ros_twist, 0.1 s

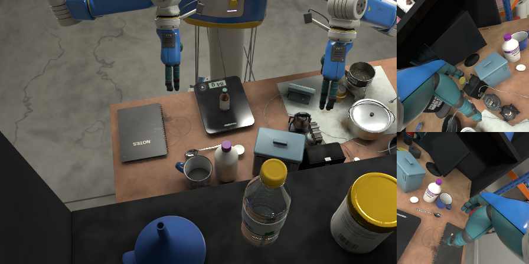R 485 -86 274, 0 0 -100, 100 8 0, 77, tips 15 1 124, 21 91 126, 4 93 125. L 497 320 278, 0 0 -100, -100 0 0, 96, tips 15 12 123, 21 -106 124, 4 -106 125. Base. Camera 1205 123 1154, -52 -11 -85, -14 99 -5

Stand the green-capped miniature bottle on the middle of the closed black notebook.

right_twist: {linear: {x: -0.077, y: 0.132, z: -0.129}, angular: {x: 0.00, y: 0.01, z: 0.64}}
right_gripper: {position: 0.066}
right_thumb: {thumb_x: -0.001, thumb_y: -0.053, thumb_z: -0.001}
right_index: {index_x: 0.000, index_y: 0.080, index_z: -0.010}
right_middle: {middle_x: 0.000, middle_y: 0.062, middle_z: 0.000}
left_twist: {linear: {x: 0.000, y: 0.000, z: 0.000}, angular: {x: 0.00, y: 0.00, z: 0.00}}
left_gripper: {position: 0.096}
left_thumb: {thumb_x: 0.000, thumb_y: 0.000, thumb_z: 0.000}
left_index: {index_x: 0.000, index_y: 0.000, index_z: 0.000}
left_middle: {middle_x: 0.000, middle_y: 0.000, middle_z: 0.000}
cmd_vel: {linear: {x: 0.000, y: 0.000}, angular: {z: 0.00}}
